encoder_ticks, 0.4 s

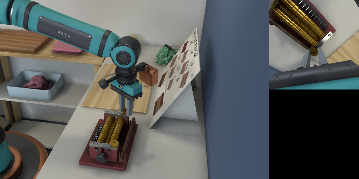R joints -9 4 102 0 74 -56, 683 97 92, 0 0 -100, -90 43 1, 25. Camera 984 -684 688, -28 81 -52, 94 34 2
1948,2096,3211,2051,2885,1416,25

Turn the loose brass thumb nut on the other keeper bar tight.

1948,2096,3211,2052,2884,2061,0
